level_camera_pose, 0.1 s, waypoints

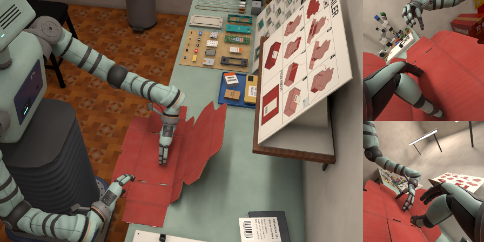R -180 1055 624, 40 65 65, 46 -75 47, 39, tips 13 13 104, 18 65 105, 4 65 105. L -72 1119 801, -11 99 0, 5 0 100, 81, tips 13 10 103, 18 -89 104, 3 -89 105. Base. Camera 1935, 0 76 64, 100 1 0
R455764406540565565546425547039t500500500i500500500m500500500 L482780450489599500505500600081t500500500i500500500m500500500 B500500500

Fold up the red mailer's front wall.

R452766408543565563540424551039i501500500 L482782450489599500505500600081i501500500
